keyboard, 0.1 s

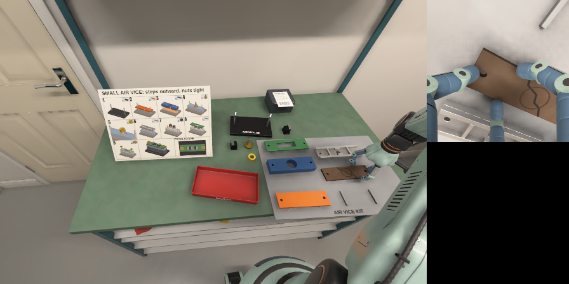R 601 670 381, -1 100 -1, -100 -1 -9, 51, tips 0 -33 146, 31 15 146, -30 15 146. Base. Head -5 52. Camera 700, 0 79 62, 100 0 0

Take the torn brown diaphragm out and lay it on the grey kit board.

> z4 thumb 0 -9 1 index 10 6 2 middle -10 5 2
